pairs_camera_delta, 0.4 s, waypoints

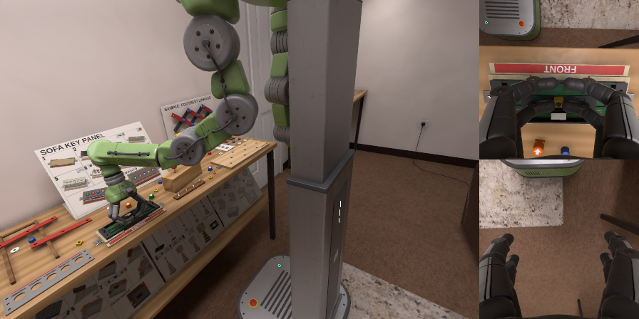R 442 167 1208, 10 90 42, -77 -20 60, 126, tips 18 -74 147, 18 74 147, -18 74 147, -18 -74 147. L -380 214 772, 24 92 30, -62 38 -68, 6, tips 18 13 130, 18 -9 129, -18 -13 130, -18 12 130. Base. Camera 1330, -9 -90 -43

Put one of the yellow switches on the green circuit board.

R: position x=+0 y=+0 z=+0 rotation rx=+0.2 ry=+0.7 rz=+0.2 index index_x=+0 index_y=+0 index_z=+0 middle middle_x=+0 middle_y=+0 middle_z=+0 ring ring_x=+0 ring_y=+0 ring_z=+0 | L: position x=+0 y=+0 z=+0 rotation rx=+0.2 ry=+0.3 rz=+0.2 grip=+12 thumb thumb_x=+0 thumb_y=+4 thumb_z=+1 index index_x=+0 index_y=-8 index_z=+2 middle middle_x=+0 middle_y=-5 middle_z=+1 ring ring_x=+0 ring_y=+5 ring_z=+1 | base forward=+0 left=+0 turn_left=+0.0
